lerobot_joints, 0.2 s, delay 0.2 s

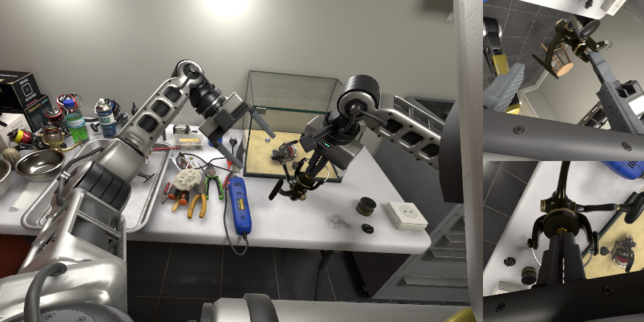R joints 77 24 -67 98 -112 101 109, 486 -66 224, 24 5 -97, 65 73 20, 4. L joints 65 25 -41 69 -74 99 -127, 500 78 261, -27 -75 -60, 32 -66 68, 90. Torso joints 378. Camera 36 144 579, 79 -7 -61, -1 -100 10
{"right_j1.pos": 77.3, "right_j2.pos": 24.1, "right_j3.pos": -67.2, "right_j4.pos": 98.0, "right_j5.pos": -111.6, "right_j6.pos": 100.9, "right_j7.pos": 109.5, "right_grip.pos": 4, "left_j1.pos": 64.7, "left_j2.pos": 25.3, "left_j3.pos": -41.0, "left_j4.pos": 68.9, "left_j5.pos": -74.3, "left_j6.pos": 98.8, "left_j7.pos": -127.1, "left_grip.pos": 82, "t1.pos": 378.0}

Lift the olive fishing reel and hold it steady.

{"right_j1.pos": 77.7, "right_j2.pos": 28.3, "right_j3.pos": -67.7, "right_j4.pos": 100.0, "right_j5.pos": -103.5, "right_j6.pos": 101.4, "right_j7.pos": 137.5, "right_grip.pos": 0, "left_j1.pos": 65.2, "left_j2.pos": 19.2, "left_j3.pos": -42.4, "left_j4.pos": 61.7, "left_j5.pos": -76.2, "left_j6.pos": 100.1, "left_j7.pos": -148.4, "left_grip.pos": 79, "t1.pos": 378.3}
